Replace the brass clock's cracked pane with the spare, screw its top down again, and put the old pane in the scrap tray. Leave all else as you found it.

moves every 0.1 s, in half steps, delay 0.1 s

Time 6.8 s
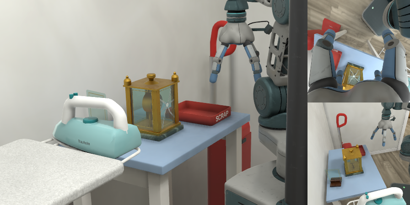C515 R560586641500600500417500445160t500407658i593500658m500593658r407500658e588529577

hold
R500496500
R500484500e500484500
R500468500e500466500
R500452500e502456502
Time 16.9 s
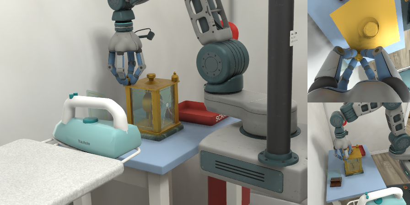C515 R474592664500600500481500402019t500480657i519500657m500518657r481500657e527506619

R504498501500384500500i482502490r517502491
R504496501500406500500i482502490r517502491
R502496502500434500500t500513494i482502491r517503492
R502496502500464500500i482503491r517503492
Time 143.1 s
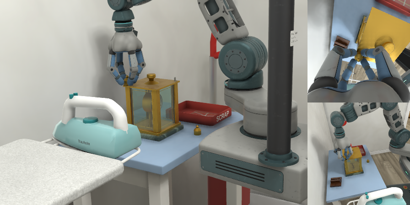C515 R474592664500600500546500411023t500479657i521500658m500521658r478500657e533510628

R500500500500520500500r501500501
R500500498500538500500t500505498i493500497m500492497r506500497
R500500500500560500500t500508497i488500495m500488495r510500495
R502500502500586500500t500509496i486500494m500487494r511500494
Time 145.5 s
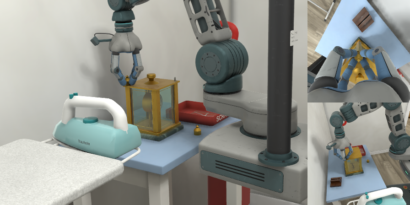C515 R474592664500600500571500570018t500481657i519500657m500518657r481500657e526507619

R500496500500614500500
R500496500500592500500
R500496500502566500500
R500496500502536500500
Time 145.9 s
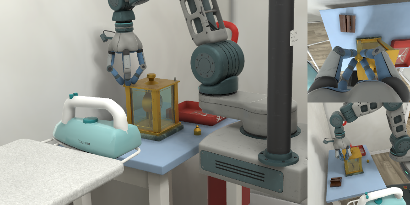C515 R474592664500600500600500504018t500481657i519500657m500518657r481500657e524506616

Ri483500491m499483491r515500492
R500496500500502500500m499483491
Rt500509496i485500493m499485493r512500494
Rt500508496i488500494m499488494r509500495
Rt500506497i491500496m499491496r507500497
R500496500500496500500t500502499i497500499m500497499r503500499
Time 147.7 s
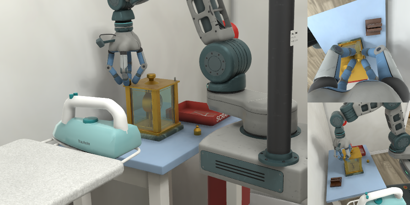C515 R474592664500600500497500600030t500475657i525500657m500524657r476500657e528507621

R500500500498380500500
R500500500500380500500
R500500500500378500500
R500500500498378500500
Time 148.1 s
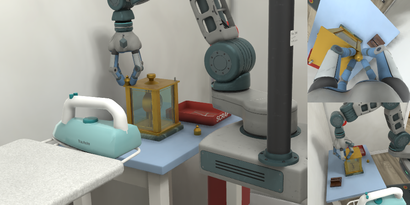C515 R474592664500600500420500561030t500475657i525500657m500524657r475500657e530507623

R500500500498378500500
R502500500500380500500
R500500500500380502500
R500500500498378500500
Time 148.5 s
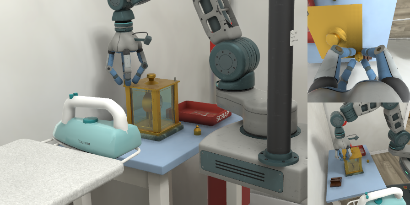C515 R474592664500600500403500476030t500475657i525500657m500524657r475500657e531508625

R500500500498378500500
R500500500500378500500
R500498500500378502500
R500500500500378500500
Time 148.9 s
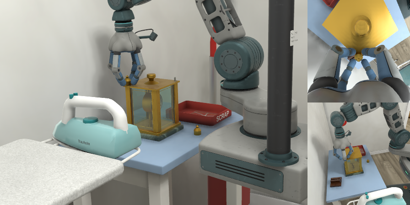C515 R474592664500600500457500409030t500475657i525500657m500524657r475500657e533509627

R500500500500384500500
R500500500500406500500
R502500500500432500500
R500500500500464500500
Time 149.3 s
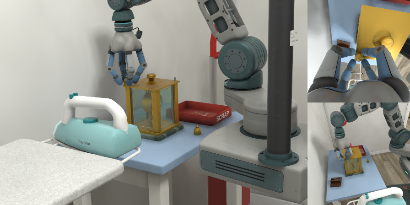C515 R474592664500600500536500407030t500475657i525500657m500524657r475500657e533510628

R500500500500488500500
hold
hold
R500498500500504500500t500504500i495500500m500495500r505500500
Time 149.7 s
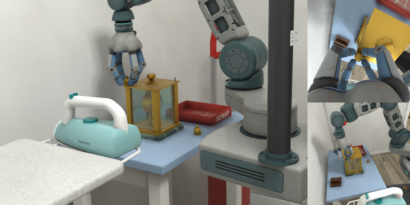C515 R474592664500600500551500414030t500475657i525500657m500524657r475500657e534510628

R500498500500508500500e505504505
R500500500500510500500t500505500i495500500m500495500r505500500
R500500500500510500500t500505500i495500500m500495500r505500500
R500500500500514500500t500502499i497500498m500496498r504500498
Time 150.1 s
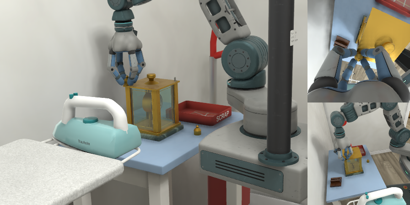C515 R474592664500600500547500412023t500479658i521500658m500521658r479500658e534510628

R500500500500520500500t500506497i491500495m500490495r511500495
R500500500500538500500t500508495i487500493m500487492r514500492
R500500500500558500500t500507496i488500494m500488493r513500493
R500498500500582502500t500507496i488500494m500487493r513500493
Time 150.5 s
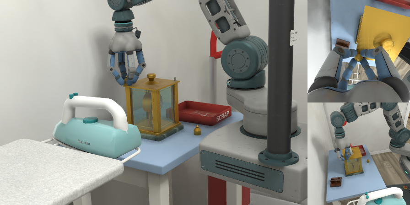C515 R474592664501600500531500405019t500480657i519500657m500519657r480500657e534510628

R500498500500600500500t500508496i486500493m500486493r514500493
R500498500500608500500t500509495i485500492m500484492r516500491
R500496500502610500500t500510496i484500492m500483492r517500491
R500496500502610500500
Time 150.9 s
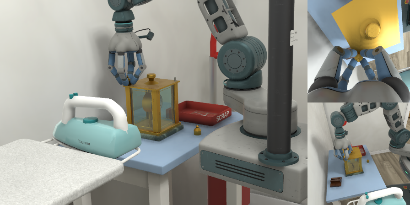C515 R474592664500600500465500406019t500481656i519500656m500519657r481500657e533509627

R500496500500610500500
R500496500500608500500
R500496500500608500500
R500496500500610500500
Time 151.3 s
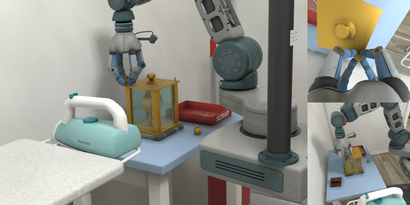C515 R474592664500600500408500460018t500481657i519500656m500518657r481500657e532508626

R500496500500610500500
R502496500500610498500
R502496500500608498500
R502496500502608500500
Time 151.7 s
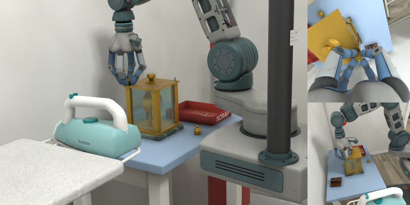C515 R474592664500600500408500538018t500481657i519500656m500518657r481500657e530507624

R502496500502610500500
R502496500500610500500e497500494
R502496500500606500500
R502496500500586500500
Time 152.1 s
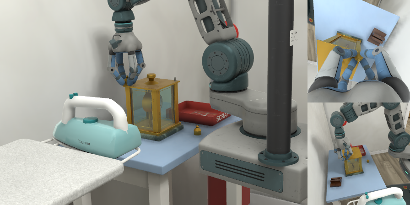C515 R474592664500600500463500593018t500481657i519500656m500518657r481500657e529507622

R500496500500566500500
R500496500500554500500
R500496498502550500500
R500496498502538498500
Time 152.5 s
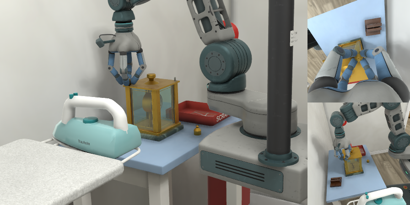C515 R474592664500600500515501599018t500481657i519500657m500518657r481500657e528507621

R502496500500526500500
R500500500500488500500
hold
hold
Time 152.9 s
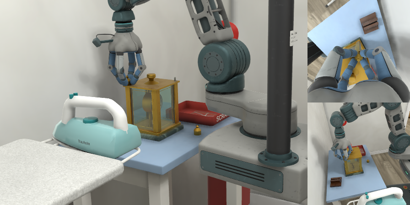C515 R474592664500600500529500596018t500481657i518500656m500518657r481500657e527507620

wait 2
Rt500505498i492500497m500491496r509500496
Rt500501500i499500500m500501500r499500500
Rt500498500i502500500m500502500r498500500
Rt500496500i504500500m500504500r496500500
Rt500489500i511500500m500511500r490500500
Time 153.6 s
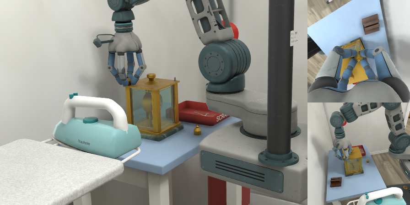C515 R474592664500600500525500597022t500480657i520500657m500520657r479500657e527507620

Rt500487500i513500500m500514500r488500500
Rt500491500i510500500m500510500r491500500
hold
Rm500501500
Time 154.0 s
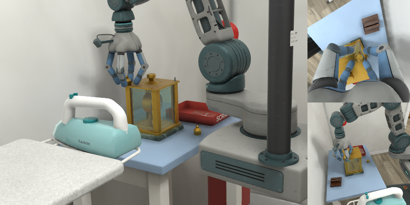C515 R474592664500600500525500597046t500467657i532500657m500532657r468500657e527507620

hold
R500498500
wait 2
R500498500
R500488500
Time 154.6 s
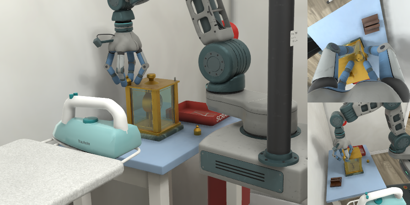C515 R474592664500600500525500597048t500466657i533500657m500534657r467500657e527507620

R502470500
R504456499500494502500
R510448498500484500500
R530450497500466500500
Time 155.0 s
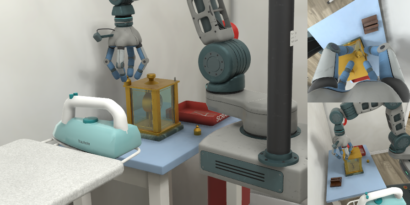C515 R474586664499600500523500597048t500466657i533500657m500534657r467500657e529506619

R556462493498446500500
R584476491498430500500
R601486488500418500500
R609494486500412498500
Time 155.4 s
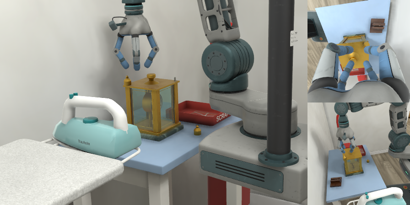C515 R485578663499600500487500599048t500466657i533500657m500534657r467500657e539503616

R611498486500410498500
R607504487498412498500
R601512488498414498500
R589530490500418498500
